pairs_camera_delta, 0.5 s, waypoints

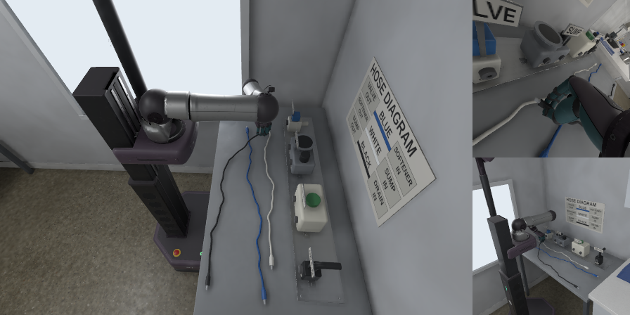R 144 -132 1231, 6 59 81, 46 70 -54, 9, tips 16 31 125, 22 56 127, 5 54 126, -12 49 122, -28 49 109. Base. Camera 975, -4 -60 -80

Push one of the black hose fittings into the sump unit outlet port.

position x=+7 y=+152 z=-105 rotation rx=+0.9 ry=+17.8 rz=+23.3 grip=-9 thumb thumb_x=+4 thumb_y=+43 thumb_z=-20 index index_x=-4 index_y=-26 index_z=-12 middle middle_x=+0 middle_y=-11 middle_z=-5 ring ring_x=+1 ring_y=-6 ring_z=-3
